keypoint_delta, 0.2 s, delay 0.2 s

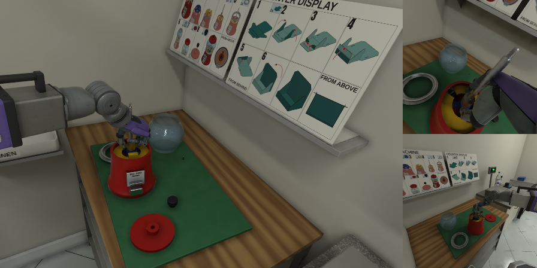R -168 471 691, -20 97 15, 79 6 61, 31, tips 15 24 122, 24 70 123, 6 70 123, -9 31 78, -18 32 70. Base. Camera 646, 6 51 86, 99 -12 0

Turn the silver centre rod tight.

R509500519512498451454497479t500499500m500500500r500500500l500500501 B500500500
